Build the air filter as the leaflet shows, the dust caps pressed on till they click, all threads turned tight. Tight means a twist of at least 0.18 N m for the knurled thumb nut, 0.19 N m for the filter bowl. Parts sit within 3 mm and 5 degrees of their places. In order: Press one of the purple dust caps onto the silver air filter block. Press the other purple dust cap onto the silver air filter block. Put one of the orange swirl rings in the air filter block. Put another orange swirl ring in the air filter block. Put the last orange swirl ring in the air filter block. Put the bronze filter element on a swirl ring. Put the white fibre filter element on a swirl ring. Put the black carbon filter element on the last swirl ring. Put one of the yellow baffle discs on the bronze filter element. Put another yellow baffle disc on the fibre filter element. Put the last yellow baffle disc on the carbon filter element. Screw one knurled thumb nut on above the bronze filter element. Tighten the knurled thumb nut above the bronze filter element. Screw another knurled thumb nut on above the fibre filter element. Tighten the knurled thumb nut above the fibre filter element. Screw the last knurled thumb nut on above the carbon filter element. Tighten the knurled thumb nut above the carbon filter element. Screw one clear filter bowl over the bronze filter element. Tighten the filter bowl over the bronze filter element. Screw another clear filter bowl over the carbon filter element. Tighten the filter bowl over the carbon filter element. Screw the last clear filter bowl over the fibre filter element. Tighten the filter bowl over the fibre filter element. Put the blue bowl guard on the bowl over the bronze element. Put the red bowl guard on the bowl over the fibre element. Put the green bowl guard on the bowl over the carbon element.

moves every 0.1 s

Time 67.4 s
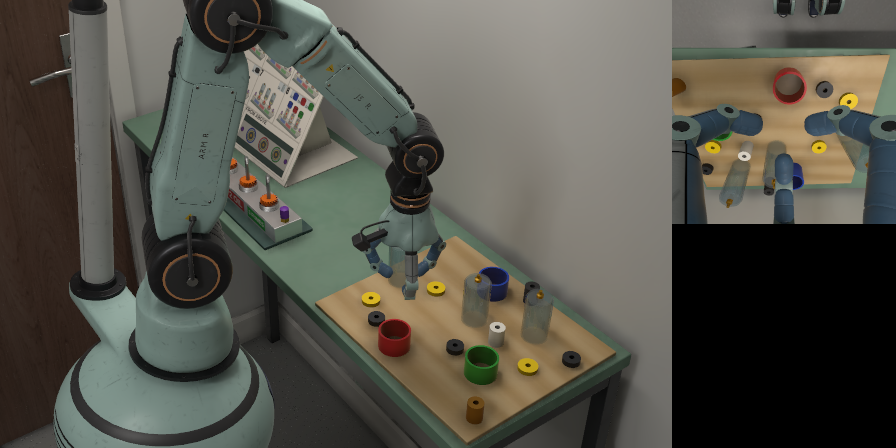C536 R528748554499600500493500600041t500471633i525514633m475514632e468626540

R530506456
R530509456500500499500
R530512456
R529516456
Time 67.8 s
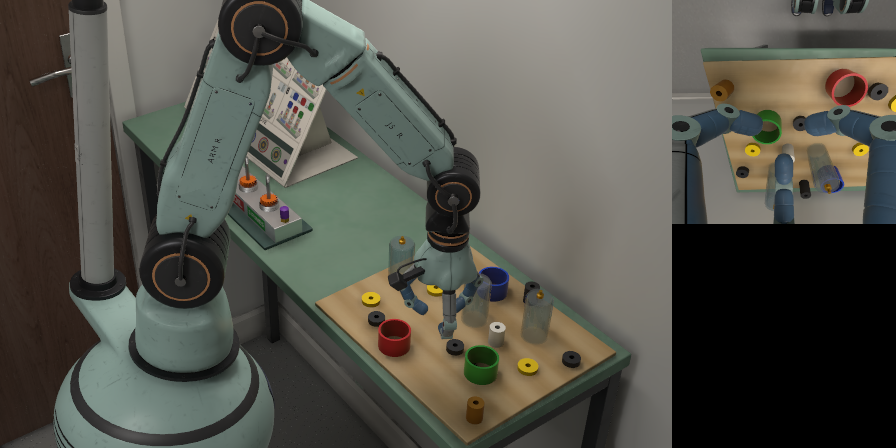C536 R542752532499600501492499600041t500471633i525514633m475514632e480629537

R527522460
R524527465
R519533473
R513535481
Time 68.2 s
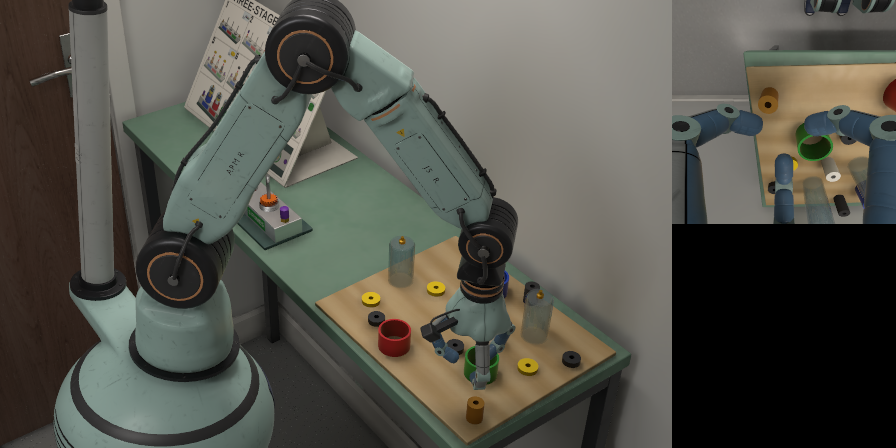C536 R552763517499600501492499600041t500471633i525514633m475514632e495637531

R507529490
R503519497
R501510500
R500504500500500499500
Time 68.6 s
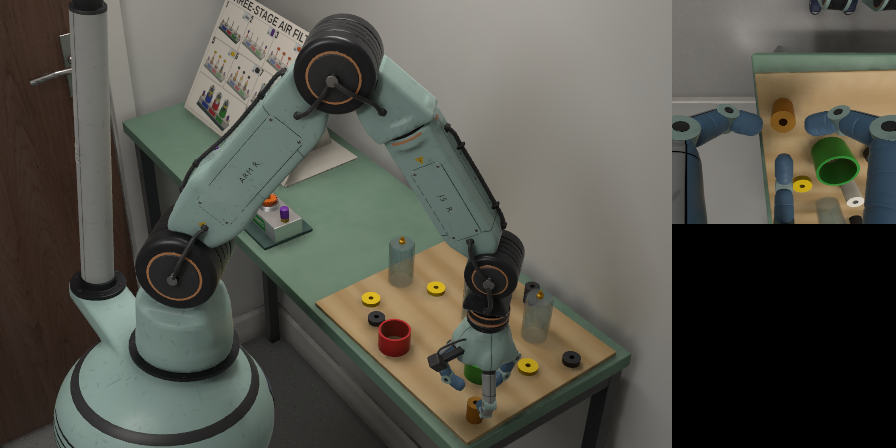C536 R554772514499600500492500600041t500471633i525514633m475514632e502641529

hold
hold
R499503499t500504500i497498500m503498500
R499507498t500503499i497499499m502499499
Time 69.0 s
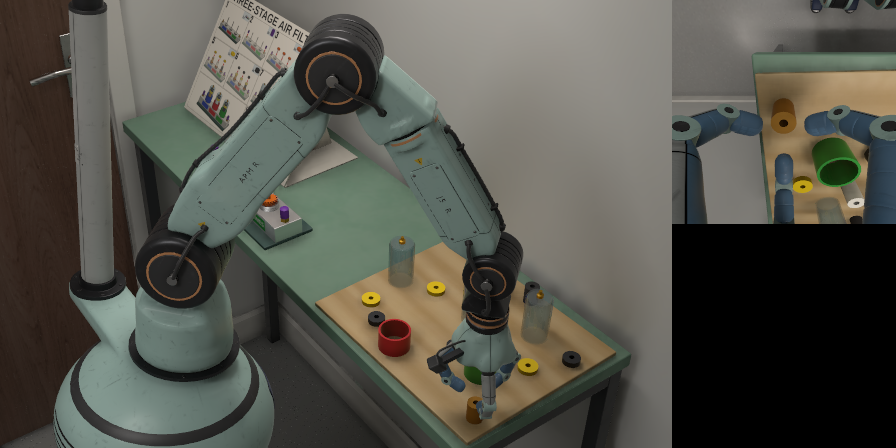C536 R554773514500600500492500600040t500472633i524514633m476514632e502641528

R499514498t500503500i497499500m503498500
R500518499t500501499i498499499m502499499
R500516500t500501501i499499501m501499501
R500510501t500501500i498498499m502499500
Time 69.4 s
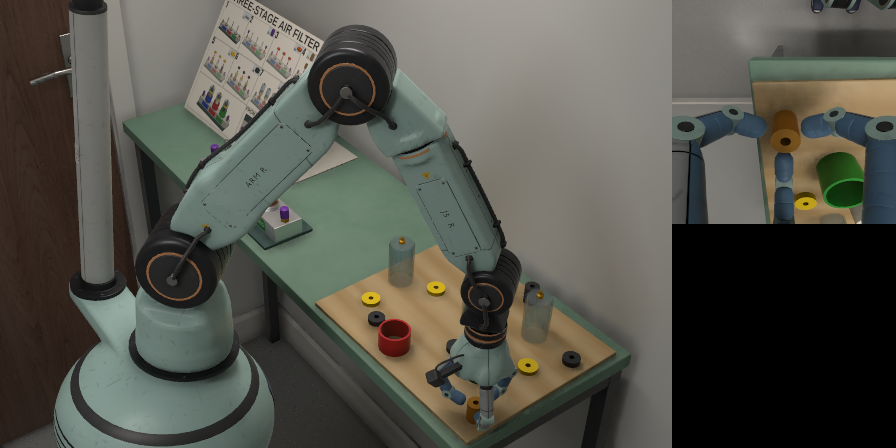C536 R554779513500600500492500600034t500474632i522512632m478512632e507645527

R499505501t500499501i500500501m499500501
Rt500501500m500500501
hold
Rt500501500
Rt500505500i495497500m505497500
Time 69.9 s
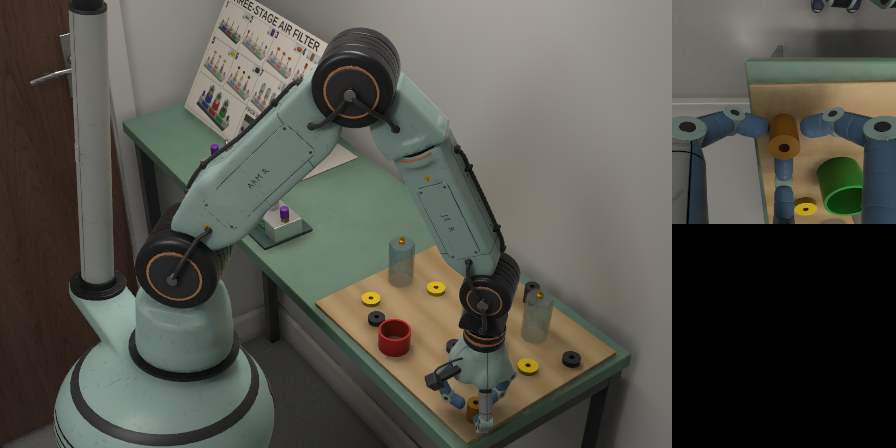C536 R554780514500600500492500600033t500475633i521512633m479512633e507645527

hold
Rt500504500m505497500
Rt500503500i495497500m505497500
Rt500503500i498499500m505497500
Rt500499499i498499498m502499498
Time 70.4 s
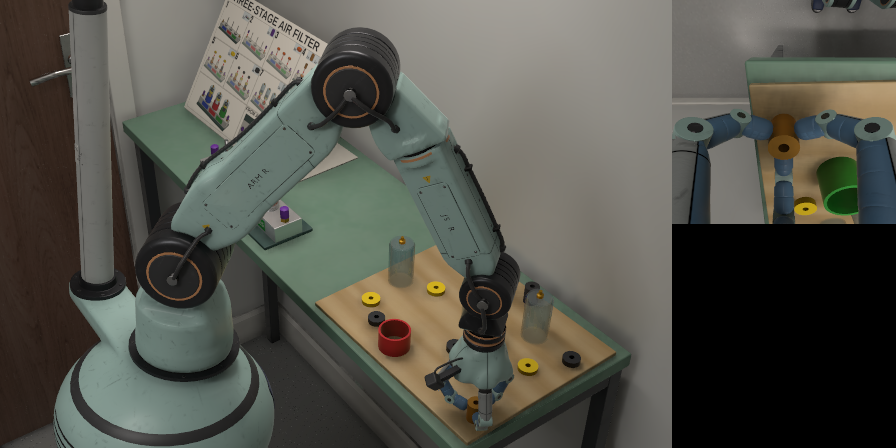C536 R554780514500600500492500600022t500480633i516509634m484509634e507645527

Rt500502498i495497496m505497496
Rt500504497i491495494m508496494
R500499500i493497496m506497496
R500493500t500503498
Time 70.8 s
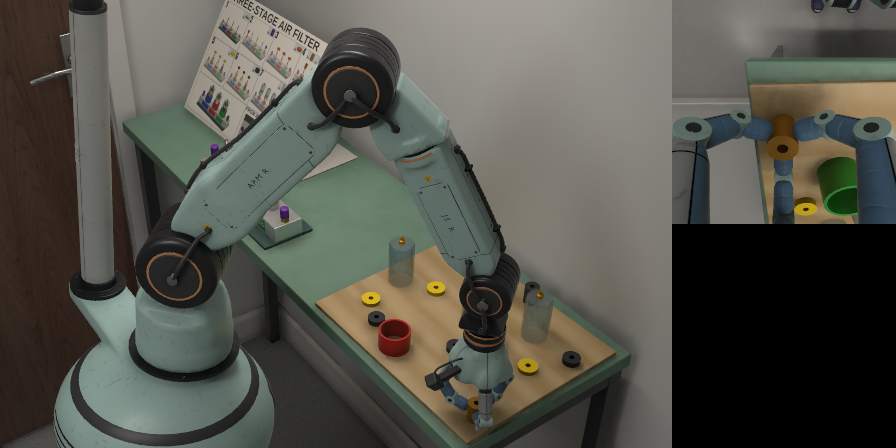C536 R554780514500600500492500600020t500480632i515508632m485508632e507645527

R500485500t500503498
R497472504m506497496
R494462509t500504498i494497496m507497496
R488459518i493496496m508496495
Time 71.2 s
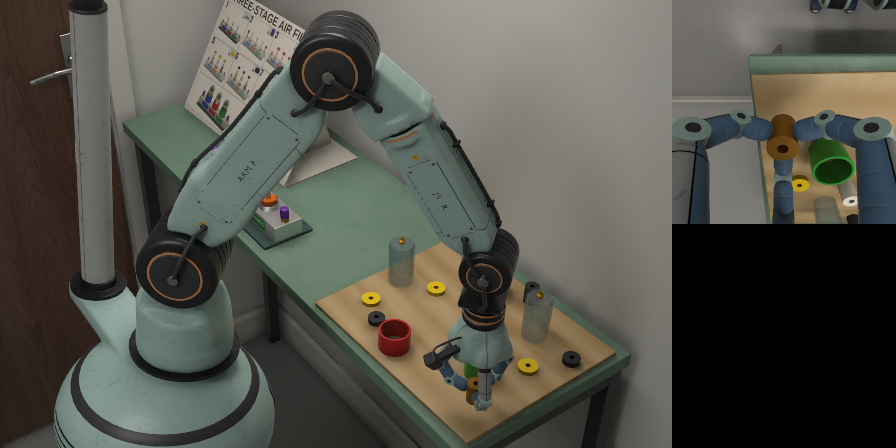C536 R553769515500600500492500600020t500480632i515508632m485508632e499639530

R483461526t500505497i492496495
R478467534m509496494
R475475538
R472481542
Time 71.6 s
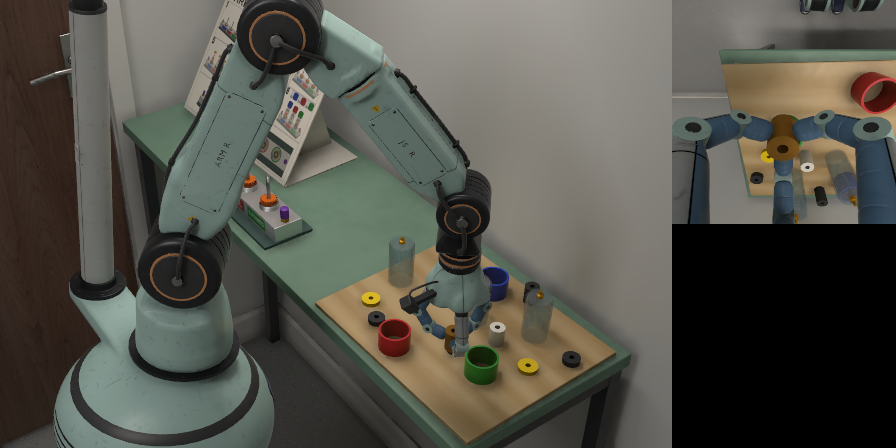C536 R543755529501600500492500600020t500481631i516508632m485508632e482630536

R471486543m508496495
R471490544
R471493545
R471496545
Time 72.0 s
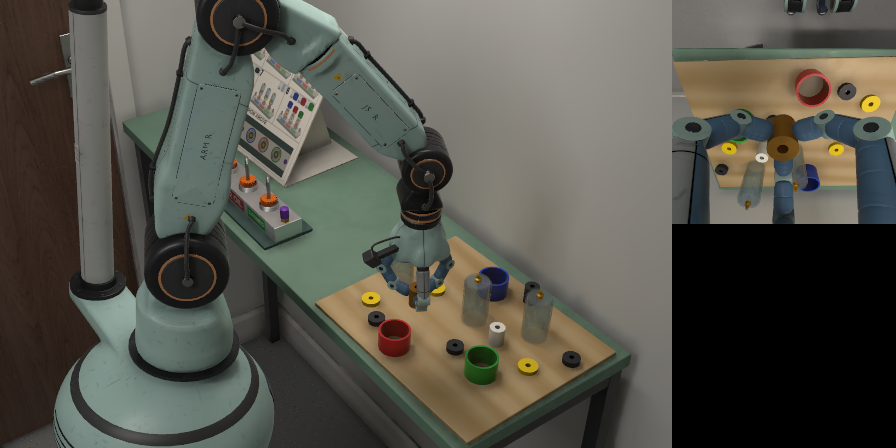C536 R532750546501600500492500600020t500481631i515508632m485508632e469626540

R471498544
R470500545
R471500546500500501500
R471500546
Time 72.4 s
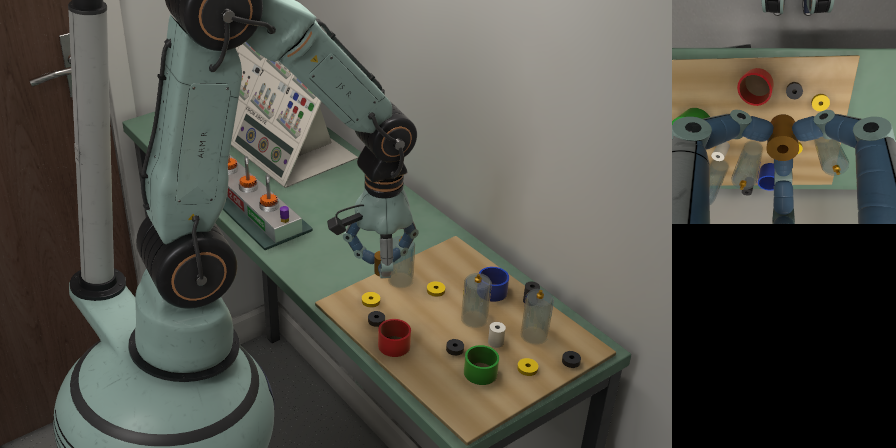C536 R518749568501600499493501600020t500481631i515508632m485508632e463625541

R471500546
R471500545
R470500546
R470501546
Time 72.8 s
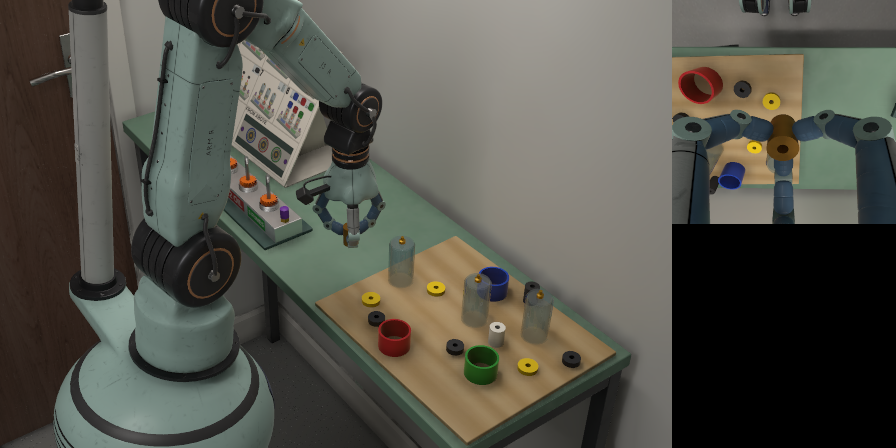C536 R505749587501600499493501600020t500481631i515508632m485508632e462625543

R470501546
R470500547501500500500
R471501545
R471501546
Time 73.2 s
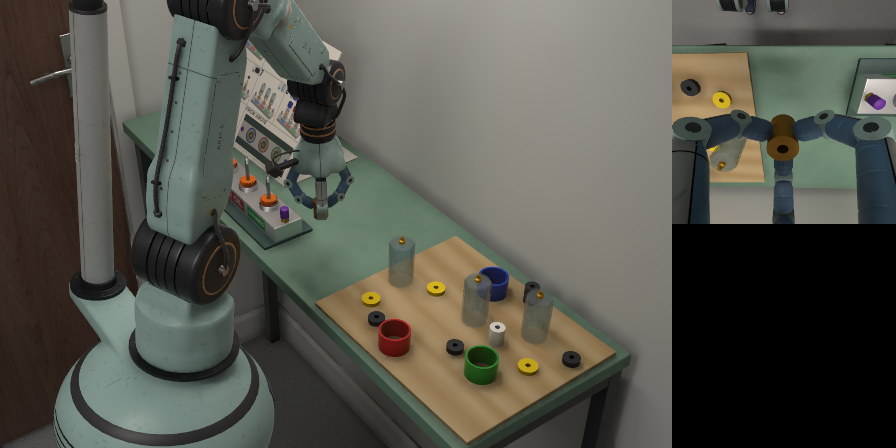C536 R492749607501600499493501600020t500481631i516508632m485508632e464627551

R471501546
R470500547
R470501547
R470501546
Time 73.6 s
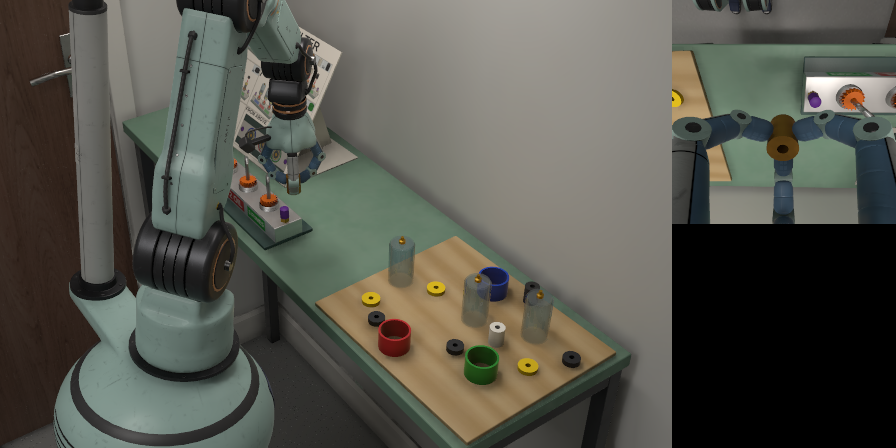C536 R481749624501600499493501600020t500481631i516508632m485508632e464630562

R470501547
R470501547
R470501547
R470501547
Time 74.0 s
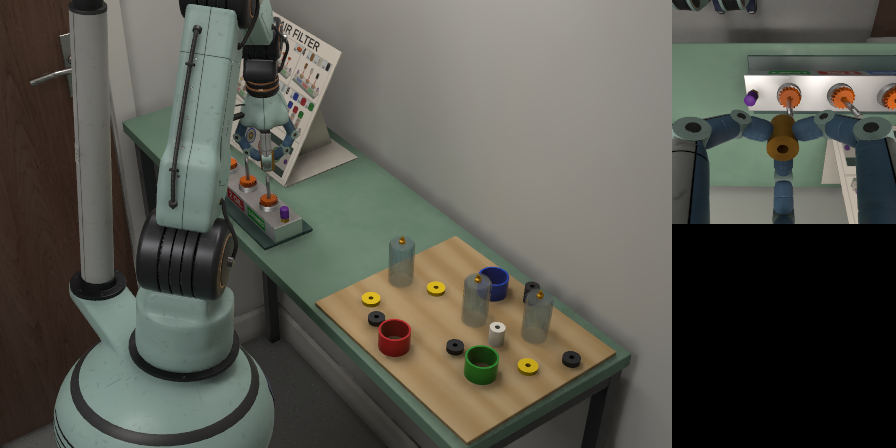C536 R468749644501600499493501600020t500481631i516508632m485508632e461636576

R471501546
R470501546
R471501545
R473501542m508495495
